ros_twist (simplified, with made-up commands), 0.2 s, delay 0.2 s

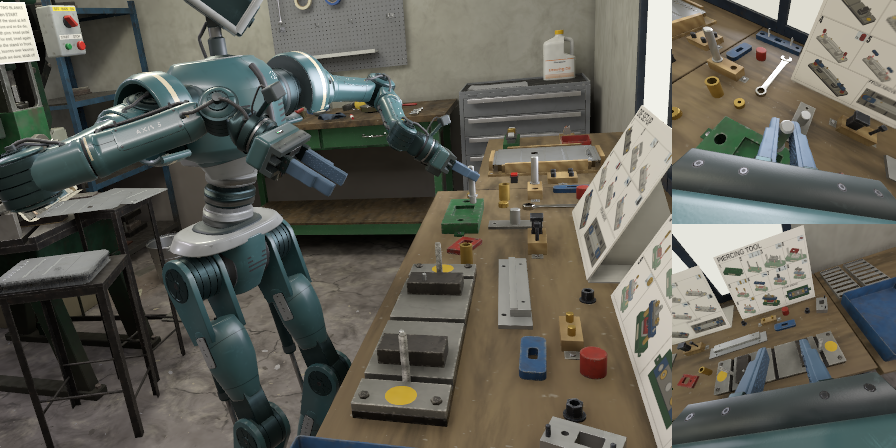R 496 -240 294, 79 24 -56, 27 -96 -3, 44. L 415 426 127, 66 49 -57, 60 -80 0, 15. Base. Camera 1034 -907 502, -60 74 -31, 79 60 -12

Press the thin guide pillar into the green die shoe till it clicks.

right_twist: {linear: {x: 0.000, y: 0.000, z: 0.000}, angular: {x: 0.00, y: 0.00, z: 0.00}}
right_gripper: {position: 0.044}
left_twist: {linear: {x: -0.026, y: -0.104, z: -0.014}, angular: {x: 0.01, y: 0.00, z: -0.07}}
left_gripper: {position: 0.000}
cmd_vel: {linear: {x: 0.000, y: 0.000}, angular: {z: 0.00}}
